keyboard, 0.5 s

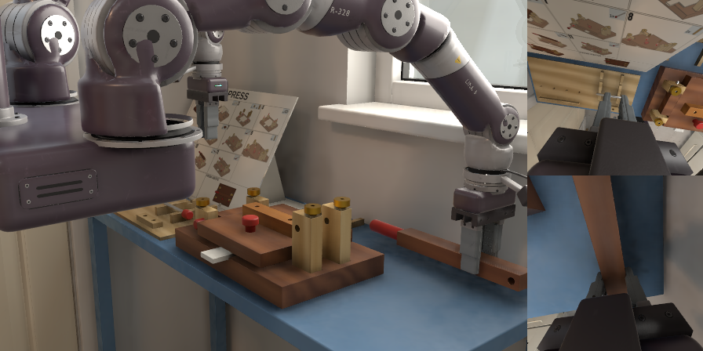R 343 363 888, 0 100 0, 83 0 56, 36. L -125 220 1294, -1 100 0, 58 1 -81, 18. Base. Camera 409, 0 24 97, 100 1 0

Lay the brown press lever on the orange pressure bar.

R> a38 r37 w17 x10
